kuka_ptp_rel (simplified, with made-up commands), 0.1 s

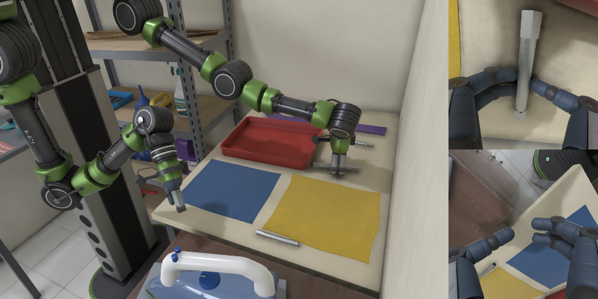R joints -27 -6 134 -38 -106 -131, 394 -135 62, -1 0 -100, -76 64 1, 22, tips 0 -20 129, 12 19 130, -12 19 130. L joints -2 53 29 -41 -92 -75, 722 278 -21, -1 4 -100, -18 98 5, 15, tips 0 17 128, 12 -16 130, -12 -16 129. Torso joints 561. Base. Camera 828 -572 592, -45 72 -53, 88 47 -11

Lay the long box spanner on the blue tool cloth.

R: GRIP(22.2)
L: PTP_REL {A1 0.02, A2 -0.16, A3 0.48, A4 -0.01, A5 -0.23, A6 -0.23}
L: GRIP(0.3)
